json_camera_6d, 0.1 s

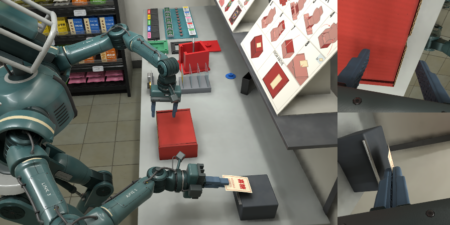R 169 215 956, 99 7 13, 14 -77 -62, 0. L -20 5 1223, -9 78 61, -99 -2 -13, 70. Base. Camera 889, -4 -78 -62
{"right": {"position": [0.169, 0.215, 0.956], "rotation": [-0.058, -0.628, 0.776, 0.142, -0.775, -0.616], "gripper": 0.000}, "left": {"position": [-0.020, 0.005, 1.223], "rotation": [0.089, 0.621, -0.779, -0.992, -0.015, -0.125], "gripper": 0.070}, "base": [0.000, 0.000, 0.000]}

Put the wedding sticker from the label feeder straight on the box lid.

{"right": {"position": [0.170, 0.215, 0.955], "rotation": [-0.057, -0.627, 0.777, 0.142, -0.775, -0.615], "gripper": 0.005}, "left": {"position": [-0.020, 0.005, 1.223], "rotation": [0.089, 0.621, -0.779, -0.992, -0.015, -0.125], "gripper": 0.070}, "base": [0.000, 0.000, 0.000]}
